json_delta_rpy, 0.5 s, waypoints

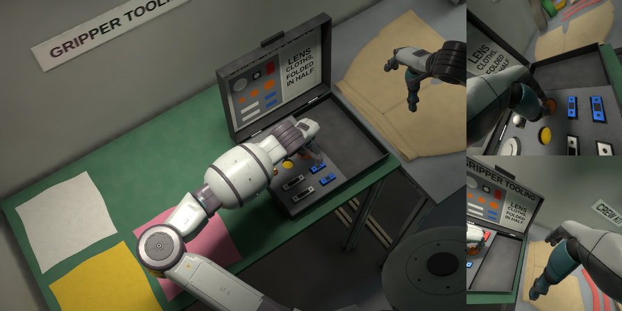R 705 -201 328, 0 0 -100, 100 0 0, 119, tips 21 -14 152, 30 130 154, 6 130 155. L 730 50 66, 1 -1 -100, -74 68 -2, 3, tips 22 -42 154, 24 -75 155, 9 -55 79. Base. Camera -17 433 1490, 48 -10 -87, -27 -96 -4

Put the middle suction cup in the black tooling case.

{"right": {"position": {"x": -0.1, "y": 0.0, "z": 0.1}}, "left": {"position": {"x": 0.0, "y": 0.0, "z": 0.4}, "grip": 0.11, "thumb": {"thumb_x": -0.1, "thumb_y": 8.4, "thumb_z": 0.1}, "index": {"index_x": -1.1, "index_y": -7.6, "index_z": 0.0}, "middle": {"middle_x": 0.0, "middle_y": 2.3, "middle_z": 6.9}}}
